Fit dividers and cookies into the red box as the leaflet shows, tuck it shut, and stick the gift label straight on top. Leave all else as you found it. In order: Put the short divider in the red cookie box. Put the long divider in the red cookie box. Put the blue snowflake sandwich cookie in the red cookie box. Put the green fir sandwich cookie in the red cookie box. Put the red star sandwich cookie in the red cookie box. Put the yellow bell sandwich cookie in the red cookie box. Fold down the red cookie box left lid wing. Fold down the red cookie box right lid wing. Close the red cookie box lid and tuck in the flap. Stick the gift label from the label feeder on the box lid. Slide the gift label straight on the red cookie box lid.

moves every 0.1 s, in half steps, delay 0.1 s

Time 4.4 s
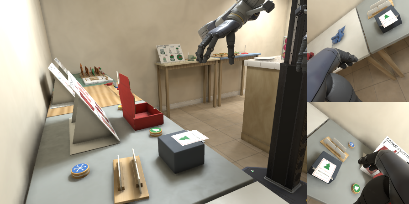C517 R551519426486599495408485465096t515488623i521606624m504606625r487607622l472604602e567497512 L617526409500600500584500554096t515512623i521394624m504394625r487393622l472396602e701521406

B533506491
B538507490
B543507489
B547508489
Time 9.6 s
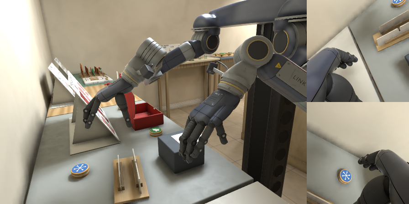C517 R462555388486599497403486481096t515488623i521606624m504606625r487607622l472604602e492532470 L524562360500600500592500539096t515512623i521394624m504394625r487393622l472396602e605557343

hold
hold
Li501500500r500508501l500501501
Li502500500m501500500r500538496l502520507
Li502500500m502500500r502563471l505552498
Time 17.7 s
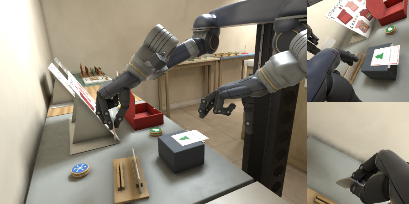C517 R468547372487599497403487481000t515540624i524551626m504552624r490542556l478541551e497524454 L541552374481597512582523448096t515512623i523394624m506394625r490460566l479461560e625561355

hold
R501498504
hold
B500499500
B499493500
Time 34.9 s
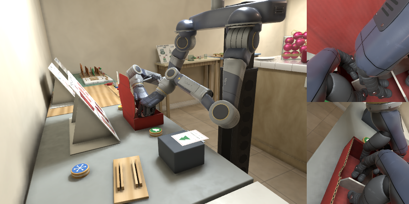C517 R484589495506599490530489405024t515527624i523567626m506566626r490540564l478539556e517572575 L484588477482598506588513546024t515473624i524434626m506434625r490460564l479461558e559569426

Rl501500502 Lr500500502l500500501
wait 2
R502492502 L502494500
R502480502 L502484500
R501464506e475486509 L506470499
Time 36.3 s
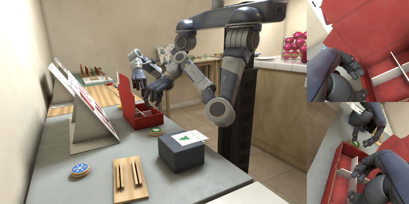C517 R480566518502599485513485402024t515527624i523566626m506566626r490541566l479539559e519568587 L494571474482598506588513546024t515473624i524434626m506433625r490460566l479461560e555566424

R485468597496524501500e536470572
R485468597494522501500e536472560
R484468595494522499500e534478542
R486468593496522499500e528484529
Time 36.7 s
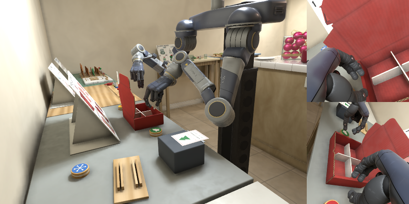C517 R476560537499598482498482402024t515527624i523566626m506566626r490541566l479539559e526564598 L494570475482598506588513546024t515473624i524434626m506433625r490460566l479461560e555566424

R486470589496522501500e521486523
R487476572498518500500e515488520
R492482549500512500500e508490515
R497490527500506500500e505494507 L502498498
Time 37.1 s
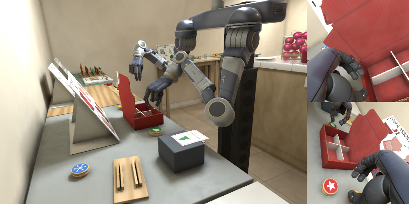C517 R473554556496598479482478404024t515527624i523566626m506566626r490541566l479539559e531561604 L494571474483598506588513546024t515473624i524434626m506433625r490460566l479461560e555566424

R501496510500502500500e503498504
hold
hold
hold
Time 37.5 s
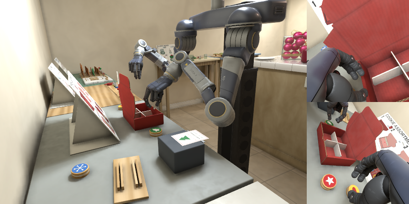C517 R472553560495597478480478405024t515527624i523566626m506566626r490541566l479539559e532560605 L493570474483598506588513546024t515473624i524434626m506433625r490460566l479461560e555566424

hold
hold
hold
R504498497
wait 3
Lt501501500i500498500m500501500
Lt500509502i499488502m499509494
Lt500523502i497474502m499519478
Lt500531500i494470500m499520462
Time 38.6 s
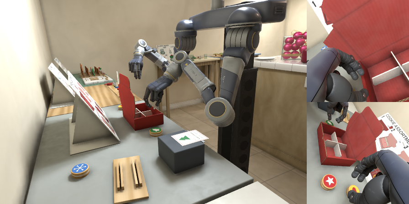C517 R472553559495598478480478405024t515527624i523566626m506566626r490541566l479539559e532560605 L493570474482598506588513546027t515475625i524430626m506436624r490460566l479461560e555566424

Lt500530497i495474497m499513462
Li496483496m500505476
Li498492498m501500488
Li497498499m501500493
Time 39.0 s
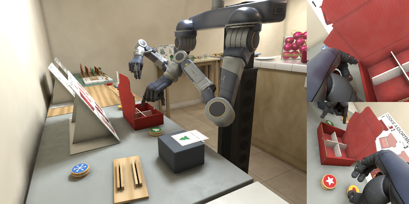C517 R472553559495598478480478405024t515527624i523566626m506566626r490541566l479539559e532560605 L493570474482598506588513546067t515509624i519397625m505457581r490460566l479461560e555566424

hold
L503500492t501491501i498504501
L501500476498502500500i499505501
R502498498 L500502452498504498500t500493501i499505501
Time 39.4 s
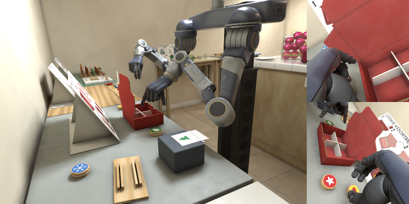C517 R472553559495598478480478405024t515527624i523566626m506566626r490541566l479539559e532560605 L493570474482598506588513546069t515510624i516396624m506456574r490460566l479461560e555566424

L500504425497506496500i500503500
L498504407497508496500i500500499e569496455
L495504398497508496500i500498499e569488455
L483504399495508495500i500496498
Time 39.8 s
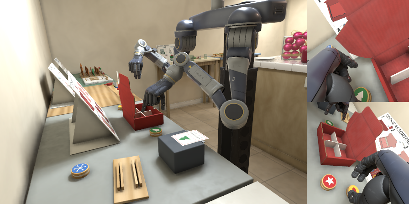C517 R472553559495598478480478405024t515527624i523566626m506566626r490541566l479539559e532560605 L492571456485599505591512541056t515503624i515407627m506457574r490460566l479461560e571566414

L464504408495508495500
L447506416497508496500
L433506422497510496500t500496501i500495499m500500499r500499500l500500499e481466466
R502500500 L426504427496510497500t500499500i500494498m499500500l501500500e467458464
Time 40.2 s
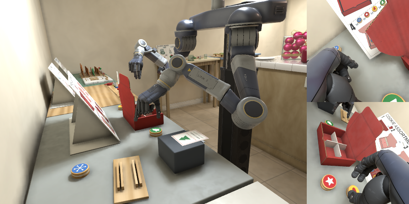C517 R472553559495598478480478405024t515527624i523566626m506566626r490541566l479539559e532560605 L483573436490599503593509534056t515503625i515407627m506457574r490460566l479461560e572560407

L424504429496508497500i500496498m500500501e460458471
L424504429496508497500m500500501e457460477
L424504427496508497500t500501500i500498499e453460482
L422504428496508497500t500501500e450458486
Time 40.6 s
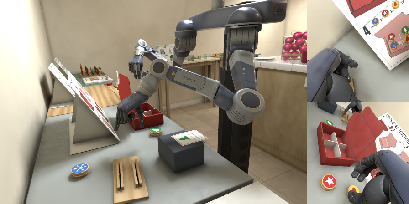C517 R472553559495598478480478405024t515527624i523566626m506566626r490541566l479539559e532560605 L468574422494600501596506528055t515502625i515406627m506457575r490460566l479461559e565553402

L422506430496508497500e447456493
L424506429496508497500t500499500i499493498m500500499e443456499
L424506429496510497500t501496500i500496499m500500497r500500498l500500498e438454504
L424504431496510497500t500496500r500500497e433452513
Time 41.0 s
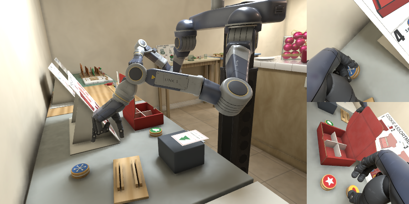C517 R472553559495598478480478405024t515527624i523566626m506566626r490541566l479539559e532560605 L449576404498600498598502521056t515502625i515405627m506457574r490460566l479461559e550540400

L427504433496508499500m500500497r500500497l500500497e428452524
L441504447496506499500t500503500i500497499m500500502r500500502l500500502
L461504465496504499500
L479502481
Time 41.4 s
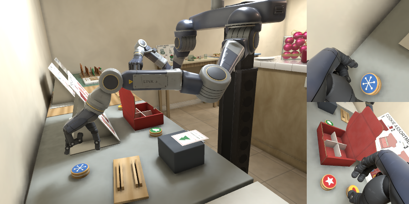C517 R472553559495598478480478405024t515527624i523566626m506566626r490541566l479539559e532560605 L436577391500600496599500516053t515499625i515406627m506457572r490460563l479461557e539533404

L493500495i500496498
hold
Li500495498
Lt500496500i500496499m500500499r500500499l500500499
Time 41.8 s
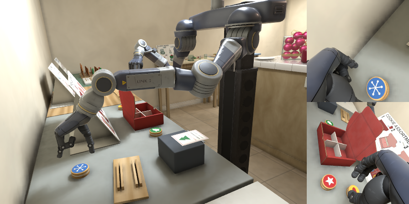C517 R472553559495598478480478405024t515527624i523566626m506566626r490541566l479539559e532560605 L433577389500600495599500515055t515502625i515407627m506457574r490460566l479461560e535530406

Lm500500497r500500497l500500497
hold
Li500498499m500500497r500500497l500500497
L502504500t500497499i500497498m500500503r500500502l500500502
L502512500i500496498m500500503r500500503
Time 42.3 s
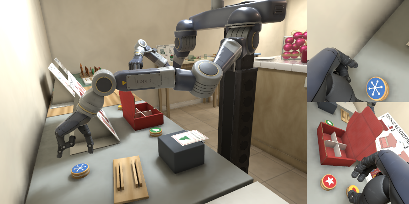C517 R472553559495598478480478405024t515527624i523566626m506566626r490541566l479539559e532560605 L433577389500600495599500515051t515498625i515407627m506456571r490460563l478461557e535531406

L502526502500502500500t500496500
L504542503t500494500
L504550503t500494500
L502548500t500495500i500493498
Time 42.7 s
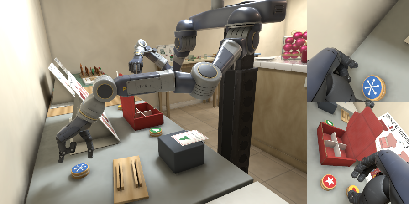C517 R472553559495598478480478405024t515527624i523566626m506566626r490541566l479539559e532560605 L433583389501600495599500514047t515494624i515407627m506456574r490460566l478461559e535533408

L502540500t500495500i500491498
L504526501t500496500
L504514501t499500500i500495499
Lt500497500i500504501m500500499r500500499l501500499
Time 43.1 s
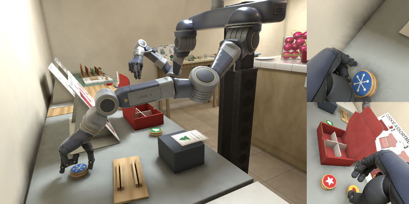C517 R472553559495598478480478405024t515527624i523566626m506566626r490541566l479539559e532560605 L433592389501600495599500514044t515487624i515400626m506456574r490460566l478461559e535536410

Lt501492499i500510502m500500497r500500497l501500497
Lt501488499i500513502
Lt500498501i500500499m500500501r500500501l500500501
Lt499500501i499496498m500500503
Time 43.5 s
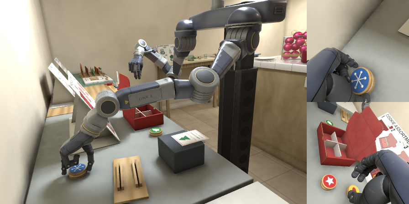C517 R472553559495598478480478405024t515527624i523566626m506566626r490541566l479539559e532560605 L433593389500600495599500514033t516481624i516409627m506456572r490460564l479461557e535536410

Lt499503501i499494499
Lt500495499i500503501m500500499r500500499l500500499
Lt500499500i500502500m500500501r500500501l500500501
Lt500497500i500501499m500500501l500500501
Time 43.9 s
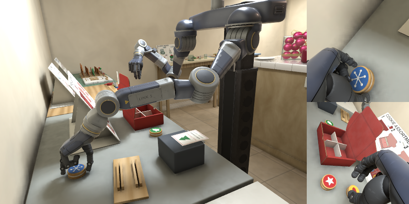C517 R472553559495598478480478405024t515527624i523566626m506566626r490541566l479539559e532560605 L433593389500600495599500514033t515479624i515407627m506456573r490460565l479461559e535536410

Lm500500501r500500501
Li500502499
Lt500498500i500504500
Lt500498500i500505500
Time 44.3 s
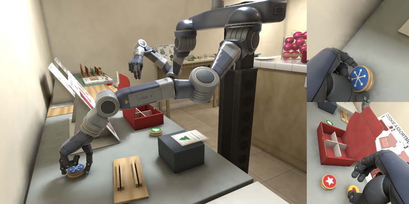C517 R472553559495598478480478405024t515527624i523566626m506566626r490541566l479539559e532560605 L433593389500600495599500514031t515478625i515408625m506456575r490460566l478461560e535536410

Lt500497500i500505500
Lt500521499i500501500
Lt500524499i500501500
Lt500522498
Lt500505499i500499500
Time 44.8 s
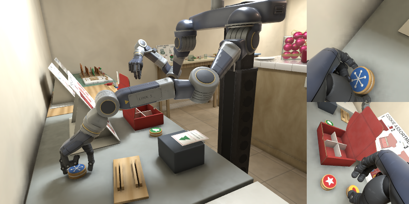C517 R472553559495598478480478405024t515527624i523566626m506566626r490541566l479539559e532560605 L433593389500600495599500514043t515492625i515411625m506456575r490460566l478461560e535536410

L500498500t500497500
L498498500
L496498501
L496498501
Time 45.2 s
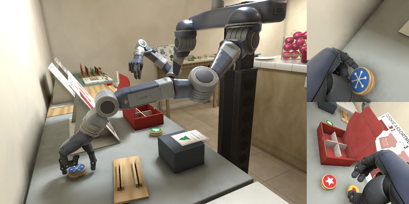C517 R472553559495598478480478405024t515527624i523566626m506566626r490541566l479539559e532560605 L432593389500600495599500514048t515497624i515411625m506456575r490460566l478461560e534536411

L496498501
L498498498
L498498500
L498498500
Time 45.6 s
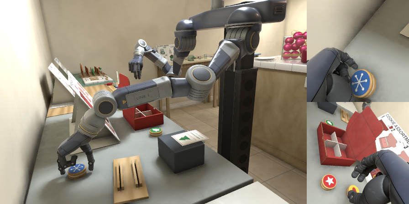C517 R472553559495598478480478405024t515527624i523566626m506566626r490541566l479539559e532560605 L431593389500600495599500514047t515496624i515411625m506456575r490460566l478461560e532534412

L498498500
hold
hold
hold
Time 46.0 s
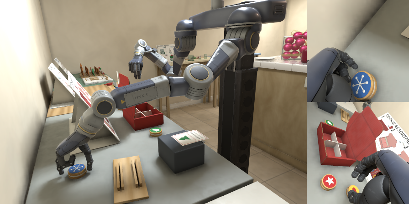C517 R472553559495598478480478405024t515527624i523566626m506566626r490541566l479539559e532560605 L430593389500600495599500514047t515496624i515411625m506456575r490460566l478461560e531534413

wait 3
L504498501
hold
hold
Lt500494500i500504500
L506498499i500505500
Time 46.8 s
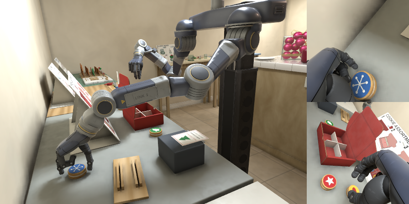C517 R472553559495598478480478405024t515527624i523566626m506566626r490541566l479539559e532560605 L430593389500600495599500514047t515496624i515411625m506456575r490460566l478461560e531534413

Lt500494500i500505500
Lt500495500i500505500
Lt500495500i500505500
Li500505500
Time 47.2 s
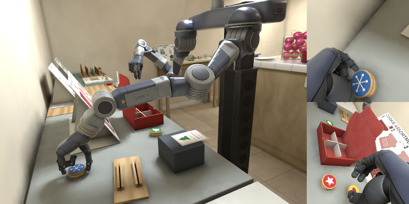C517 R472553559495598478480478405024t515527624i523566626m506566626r490541566l479539559e532560605 L430593389500600495599500514037t515489624i515417625m506456575r490460566l478461560e531534412

Lt500496500i500505500
Lt500501500i500501500
Lt501496500i501505500m500500499r500500499l500500499
Lt501490499i501510499m500500497r500500497l501500497
Lt501487499i501512499
Lm500500497r500500497
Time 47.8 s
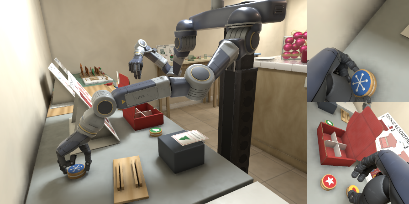C517 R472553559495598478480478405024t515527624i523566626m506566626r490541566l479539559e532560605 L430593389500600495599500514032t515486624i515421625m506456572r490460564l479461558e531534412

Lt500486499i501514498m500500497r500500497l501500498
Lm500500497r500500497l500500498
L504498501m500500497r500500497l500500498
L504490501m500500497r500500497l500500498
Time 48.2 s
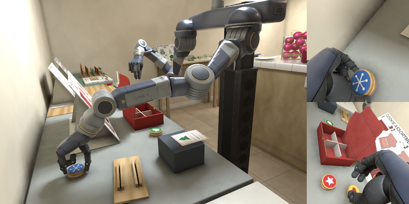C517 R472553559495598478480478405024t515527624i523566626m506566626r490541566l479539559e532560605 L430592389500600495599500514031t515485624i515422625m506456569r490460561l479461555e531534412

L506480503
L518466514500504500500t501486498m500500497r500499497l500499498
L534460528500506500500e540510464
L552462546500510500500m500500497l500499498e557520458
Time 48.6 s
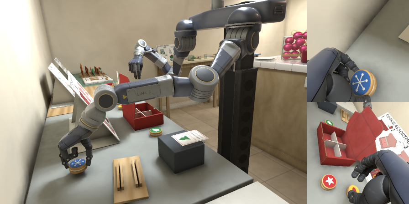C517 R472553559496598478480478405024t515527624i523566626m506566626r490541566l479539559e532560605 L433587391500600495599500512031t515485624i515422625m506456566r490460558l479460553e534535410

L568470560500514498500
L577474566502516498500m500499498r499499499l500499499
L578474568502516500500
L578476570502516500500e556526484
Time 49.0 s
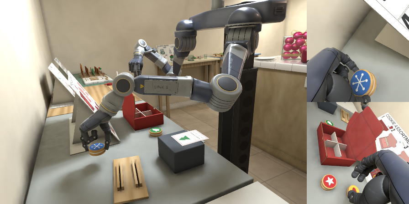C517 R472553559495598478480478405024t515527624i523566626m506566626r490541566l479539559e532560605 L447581404500600494600500502031t515485624i515422625m506456563r490459557l478459551e548541402

L578474570502516498500r500498499
L580474570502516498500
L580476568500516498500
L578476568500516498500e538514497
